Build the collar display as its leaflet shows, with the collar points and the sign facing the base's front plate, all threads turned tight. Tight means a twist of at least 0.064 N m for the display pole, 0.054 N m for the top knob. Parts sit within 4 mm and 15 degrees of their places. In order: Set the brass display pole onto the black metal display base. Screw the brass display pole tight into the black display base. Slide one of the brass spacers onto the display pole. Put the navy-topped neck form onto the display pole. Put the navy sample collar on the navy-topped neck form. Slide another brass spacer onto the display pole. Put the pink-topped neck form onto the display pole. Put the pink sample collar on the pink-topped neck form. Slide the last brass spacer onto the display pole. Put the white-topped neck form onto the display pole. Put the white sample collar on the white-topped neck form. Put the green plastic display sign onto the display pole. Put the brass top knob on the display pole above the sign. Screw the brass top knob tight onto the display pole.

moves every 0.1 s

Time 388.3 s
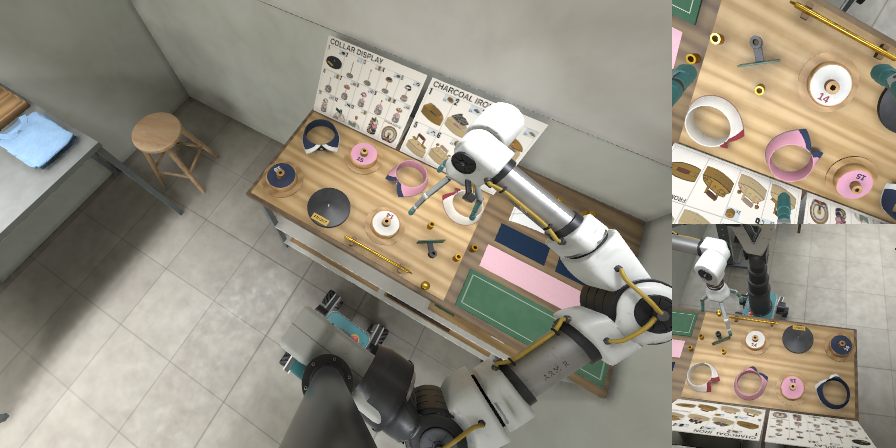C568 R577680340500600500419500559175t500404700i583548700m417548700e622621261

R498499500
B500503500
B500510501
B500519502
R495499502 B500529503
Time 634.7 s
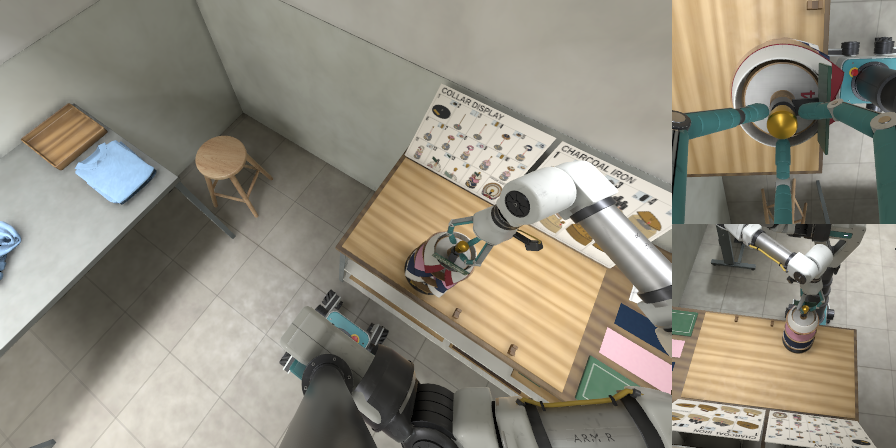C568 R585678304500600500412500453034t500477699i520512699m479511700e627603226

R499499500500432500500t500499500m500501500
R498499500500432499500m500501500e509516501
R498499500500433500500i501500500
R498499500501433500500
R498499499500432500500e507515501
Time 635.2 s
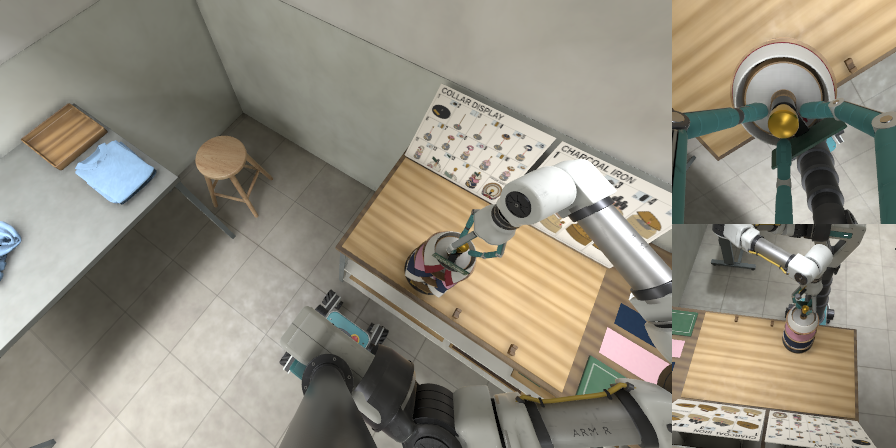C568 R585678304500600500494500400036t500476699i521512699m479512700e630610228

R499499499500432500500
R499499499500432499500
R498499500500432500500e506515502
R498499500500432500500
R498499500500432500500
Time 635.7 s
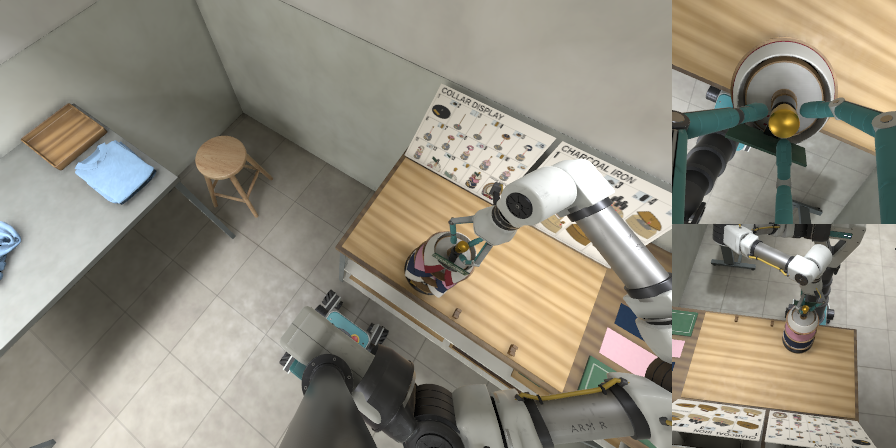C568 R585678304500600500582500443036t500476699i522512699m479512700e632615229

R498499500500433500500e505514503
R499499500500433500500
R499499500500432500500
R498499500500432500500e504512502
R498499500500432500500
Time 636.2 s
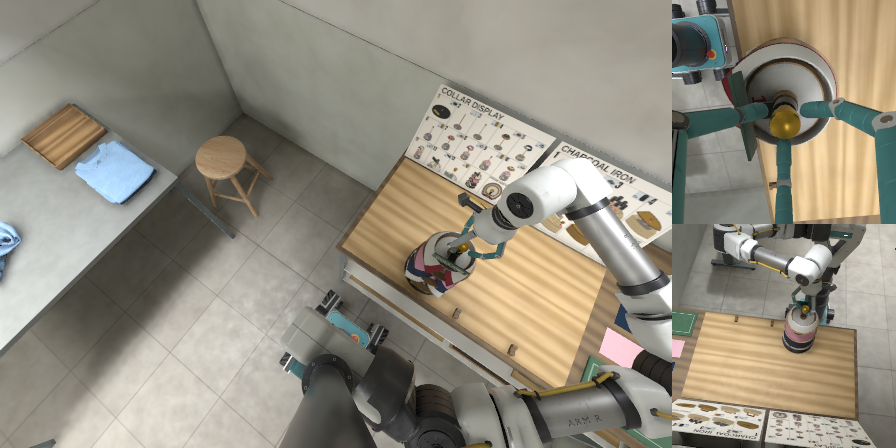C568 R585678304500600500595500530036t500476699i522512699m479512700e634621232

R498499500500432500500
R498499500500432500500e503511502
R499499500500432500500
R498498500500436500500
R498499499500455500500
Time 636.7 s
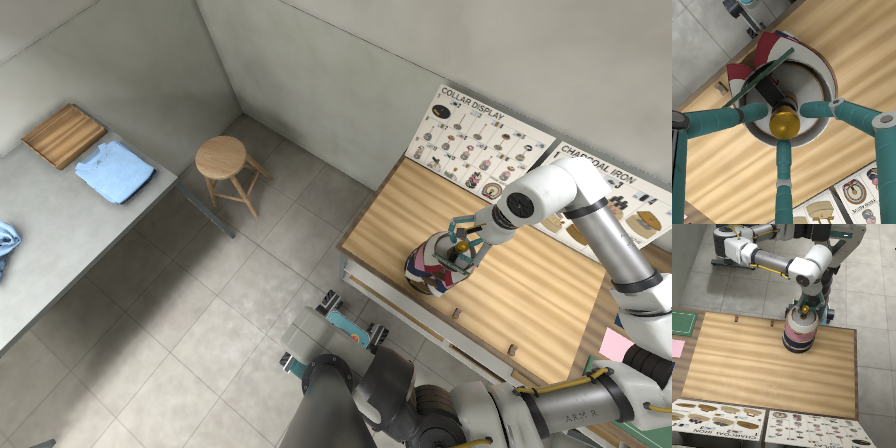C568 R585678304500600500524500597036t500476699i522512699m479512700e635626234

hold
hold
R498499500
hold
Rt500502500i498499500m503498500
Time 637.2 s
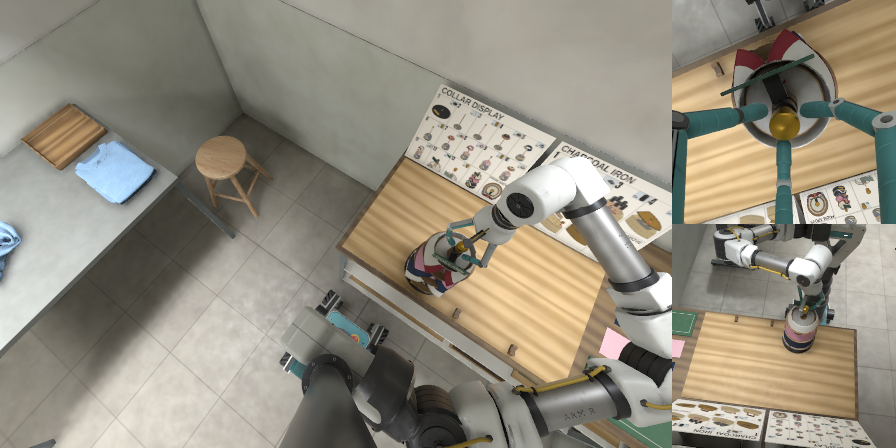C568 R585678304500600499495501600036t500476699i521512699m479512700e635627234

Rt500504500i496498500m505497500
Rt500504500
Rt500504500i496498500m505497500
Rt500504500i496498500m500500499
Rt500504500i500501500
Rt500502499i497498499m506497498
Rt500505498i492495497m513493497
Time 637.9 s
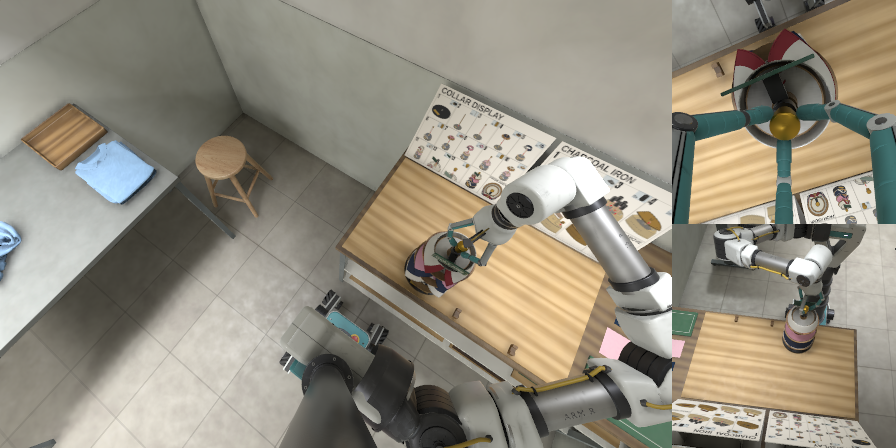C568 R585678304500600499495501600026t500482699i517510699m482510699e635627235

R498499500500503500500t500506498i490494497m513492497
R498499500500522500500
R498499499500544500500t500507498i490495497e500493492
R498499499500560500500
R498498499500566500500m511494496
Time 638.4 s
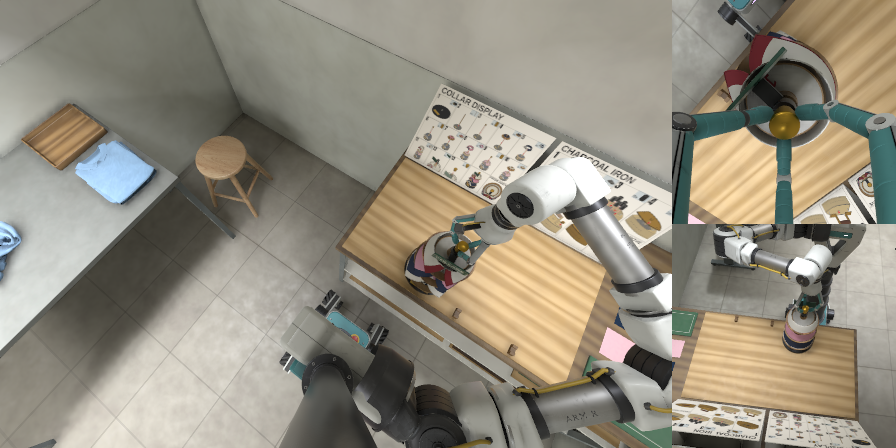C568 R585678304500600500545500589025t500482699i517509699m483510700e635625233

R498499500500567500500i488495496m513493495e499491492
R498499500500568500500t500509497i487494495m514491495
R498498499500568500500i486493495m514491495e498488490
R498498499500568500500
R499499499500568500500
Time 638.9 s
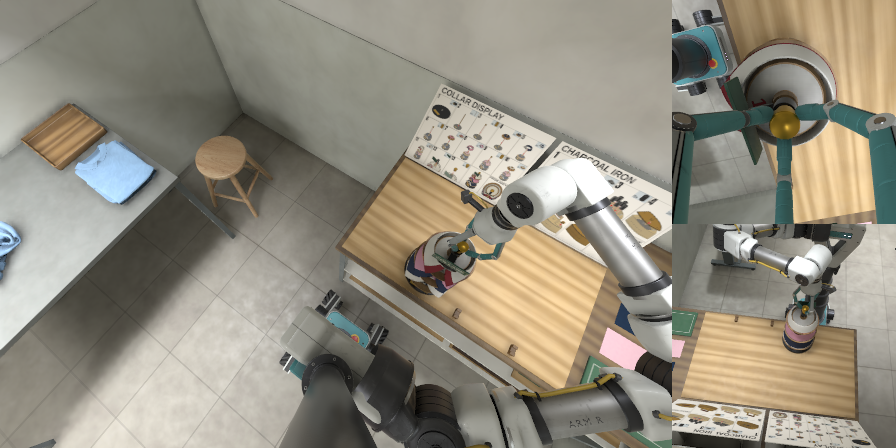C568 R585678304499600500600501509024t500482699i517509699m484510699e633619231

R498499500500568500500e498490492
R498498499500568500500
R498498499500568500500
R498498499500568500500e497488492
R498498499500568500500
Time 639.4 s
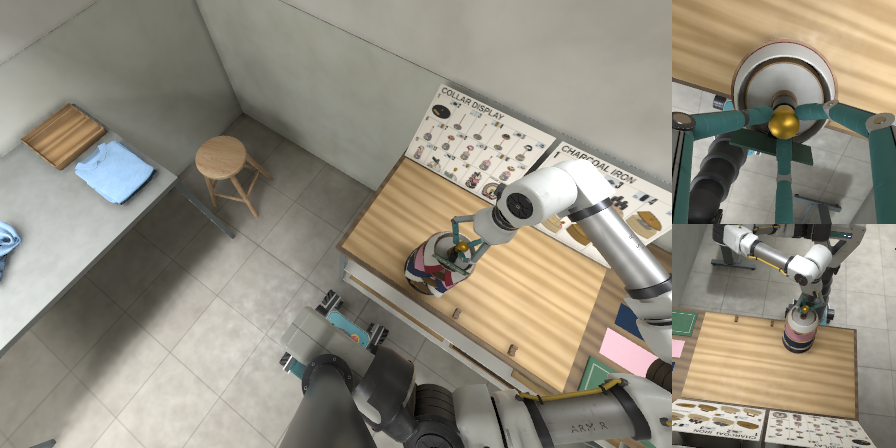C568 R585678304499600500567501426024t500482699i517509699m484509699e632615229

R498498499500568500500t500510497i485495495
R498499499500568500500e495487493
R498498500500568500500
R498498499500568500500
R498498499500568500500e493486494
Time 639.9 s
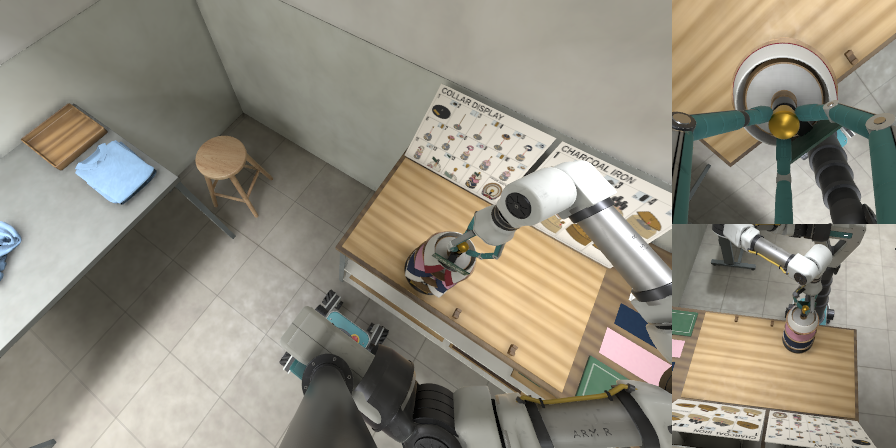C568 R585678304500600501462501407024t500482699i516509699m484509699e629609227

R498498499500567500500
R498498499500567500500
R498498499500568500500e492485495
R498498500500568500500
R498498500499568500500
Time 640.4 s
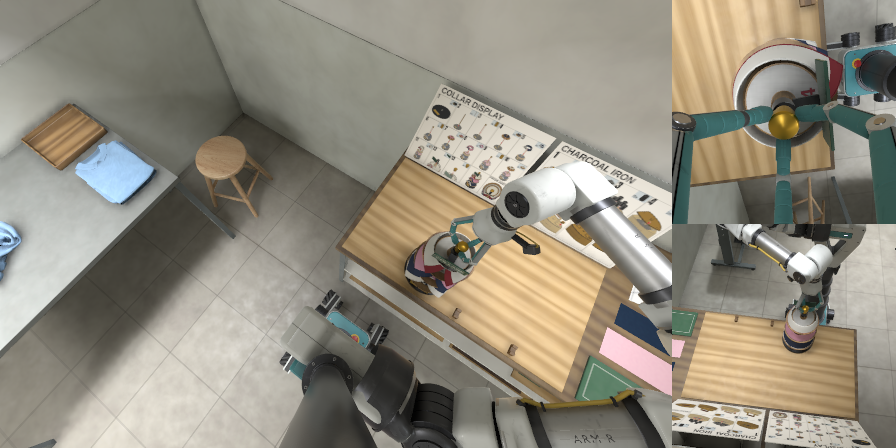C568 R585678304500600500404500473024t500482699i516509699m483509700e626601225

R498498500500568500500i487493496e490484495
R498498499500564500500
R498498499500545500500
R498498499500524500500
hold
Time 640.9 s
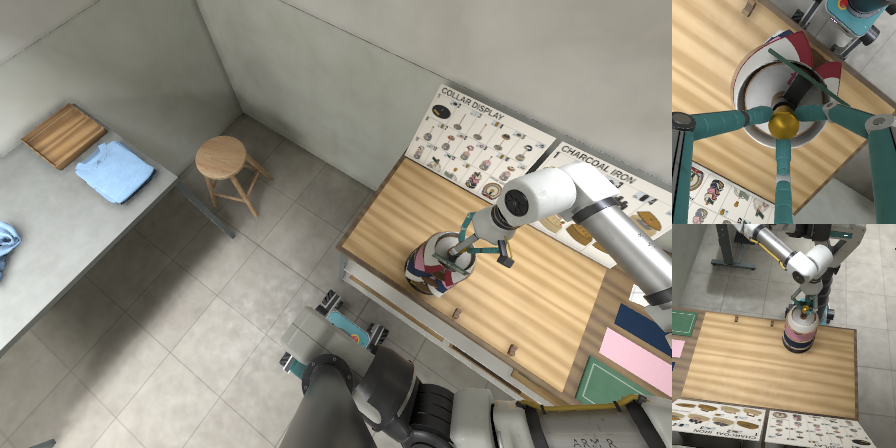C568 R585678304500600500414500551024t500482699i516509699m483509700e622596224

hold
Rt500506498i491496497m510495497
Rt500505499i494497498m508496498
Rt500502499i498499499m503499499
R498499500500495500500t500499500i501500500m500500499
R498499500500477500500t500499500i501500500m499500500
R498499500500457500500t500498500i501501500m499501500
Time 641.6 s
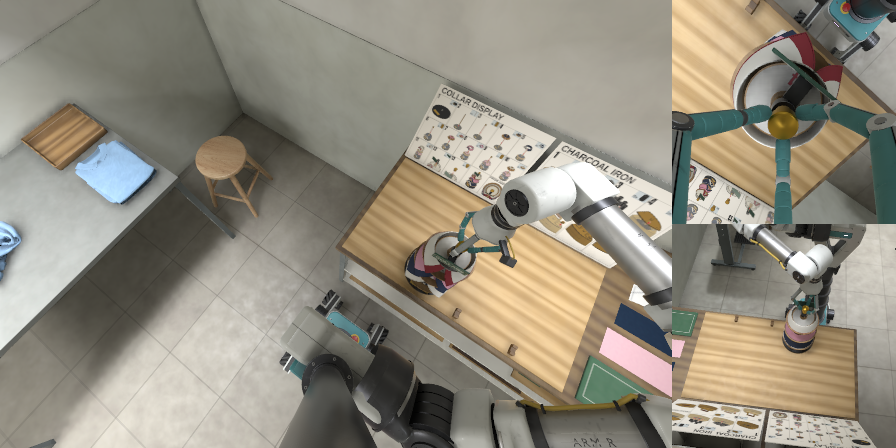C568 R585678304500600500408500538028t500479699i517510699m481510700e623596224

R499499500500442499500t500498500i502501500m499501500e510516502
R499500500500436499500t500497500i503502500m498502500
R498499499500434500500i503502500m497502500
R498499499500434500500e510517502
R499499500500434500500t500499500
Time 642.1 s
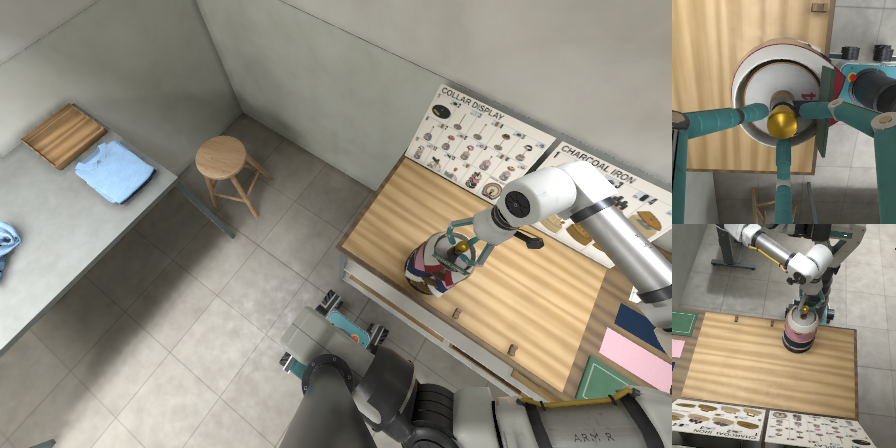C568 R585678304500600500416500446036t500476699i521512699m478512700e627603226

R499499500500435499500i501500500
R498499500500435500500e508516502
R498499499500434500500
R498499500500434500500
R498499499500434500500e507515502
